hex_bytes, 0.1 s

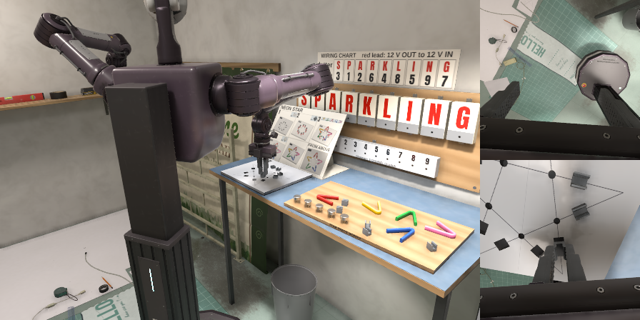R 71 517 1291, 0 100 -1, 80 0 -59, 15. L -530 239 1438, 0 100 0, 92 0 -40, 110. Base. Camera 571, -2 33 94, 100 5 0

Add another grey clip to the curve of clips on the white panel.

7FD7F9819800800800FFF800800800800800800000800800800
